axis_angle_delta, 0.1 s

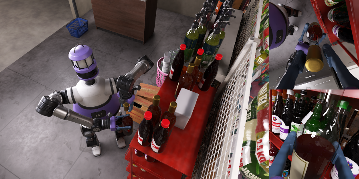R 402 186 1282, 18 98 0, 98 -18 0, 72. L 400 178 1469, 0 0 -100, 81 58 0, 38. Camera 928 51 2326, -58 19 -79, 30 95 1

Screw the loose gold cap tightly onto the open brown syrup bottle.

right position: -0.1 0.0 0.2; rotation: -0.27 -0.96 0.00 0.1; gripper: 6.2
left position: -0.3 0.2 -0.9; rotation: 0.66 -0.65 0.38 0.1; gripper: 0.0
